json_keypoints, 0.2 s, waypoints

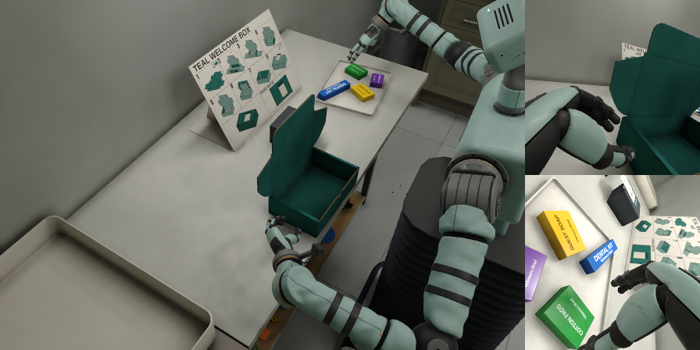R 549 -470 933, 26 -8 -96, 33 94 1, 81, tips 13 -7 104, 18 86 105, 3 86 105. L 394 368 966, 3 -89 -46, -98 6 -18, 31, tips 13 -17 105, 17 -61 105, 3 -61 105. Base. Camera 112 965 1860, 35 -58 -73, -86 -51 0
{"right": {"points": [518.2, -460.6, 1048.7, 532.4, -517.2, 932.4, 565.7, -422.2, 933.8], "thumb": [12.8, -7.4, 104.0], "index": [17.8, 85.9, 105.3], "middle": [3.2, 86.1, 105.0]}, "left": {"points": [389.9, 474.6, 1021.5, 368.8, 369.6, 961.6, 419.0, 366.8, 970.7], "thumb": [12.9, -17.4, 104.8], "index": [17.4, -61.4, 104.9], "middle": [3.4, -60.8, 105.4]}, "base": [0.0, 0.0, 0.000]}

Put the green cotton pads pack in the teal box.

{"right": {"points": [519.1, -465.9, 1031.7, 533.8, -524.1, 916.3, 566.7, -429.1, 916.4], "thumb": [12.9, -7.3, 104.1], "index": [17.7, 85.4, 105.4], "middle": [3.3, 86.3, 105.0]}, "left": {"points": [390.1, 474.0, 1021.8, 368.9, 369.2, 961.7, 419.1, 366.3, 970.8], "thumb": [13.1, -17.4, 104.9], "index": [17.4, -61.0, 104.9], "middle": [3.4, -60.6, 105.4]}, "base": [0.1, -0.1, 0.000]}
